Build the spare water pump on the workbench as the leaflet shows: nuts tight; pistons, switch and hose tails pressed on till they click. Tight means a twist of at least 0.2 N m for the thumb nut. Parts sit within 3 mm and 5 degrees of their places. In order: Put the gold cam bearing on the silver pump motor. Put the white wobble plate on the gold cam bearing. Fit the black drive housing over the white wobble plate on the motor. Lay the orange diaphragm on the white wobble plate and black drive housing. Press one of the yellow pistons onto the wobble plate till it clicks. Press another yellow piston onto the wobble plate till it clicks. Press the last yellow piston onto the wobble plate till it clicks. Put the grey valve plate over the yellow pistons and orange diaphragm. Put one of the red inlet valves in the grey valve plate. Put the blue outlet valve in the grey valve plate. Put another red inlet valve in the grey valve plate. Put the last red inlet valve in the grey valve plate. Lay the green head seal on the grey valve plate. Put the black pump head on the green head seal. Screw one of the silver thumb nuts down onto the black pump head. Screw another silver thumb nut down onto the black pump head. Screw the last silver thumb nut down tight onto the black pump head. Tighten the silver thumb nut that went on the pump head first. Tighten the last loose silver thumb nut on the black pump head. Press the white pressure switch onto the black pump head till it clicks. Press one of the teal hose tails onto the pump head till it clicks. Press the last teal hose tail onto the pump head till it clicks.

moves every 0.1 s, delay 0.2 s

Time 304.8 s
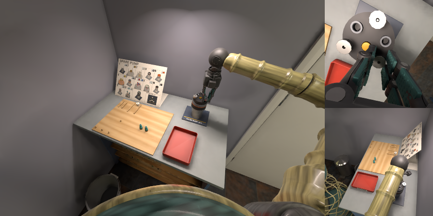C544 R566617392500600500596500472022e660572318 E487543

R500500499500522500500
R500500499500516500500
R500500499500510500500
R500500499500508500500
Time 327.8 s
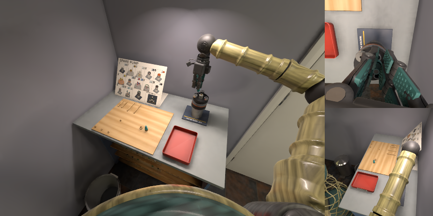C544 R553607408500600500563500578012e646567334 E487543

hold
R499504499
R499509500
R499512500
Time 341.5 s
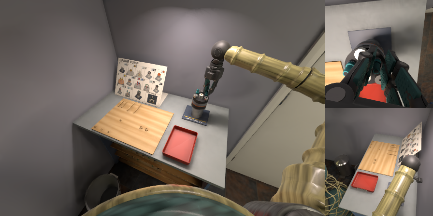C544 R571612403500600500570500429019e658569321 E487543

R498460491500500499540
R497458482e501491497
R497462476500500500500e503493494
R498469477e503493494
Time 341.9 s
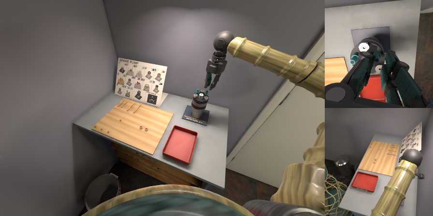C544 R571600402501600500570500429020e657565321 E487543

R498477481e503495495
R497486488
R498492493
hold
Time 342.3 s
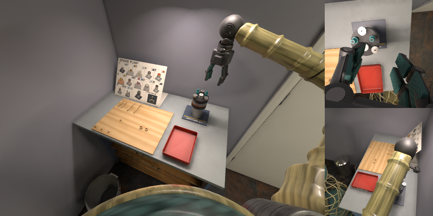C544 R570586393500600501570500429059e659563319 E487543

hold
hold
hold
hold
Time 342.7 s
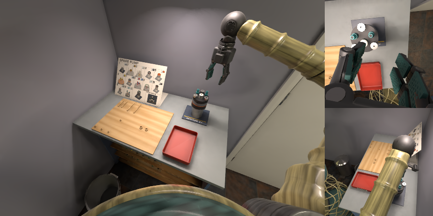C544 R570584391500600500570500429059e659562318 E487543

hold
hold
hold
hold
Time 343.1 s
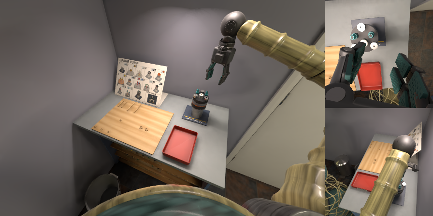C544 R570585391500600500570500429059e659562318 E487543

R499499499
hold
hold
hold
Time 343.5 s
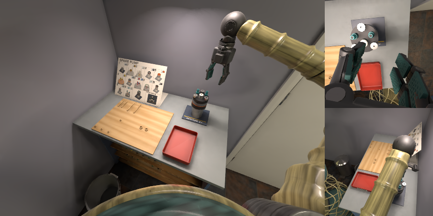C544 R570585391500600500570500429059e659562318 E487543

done
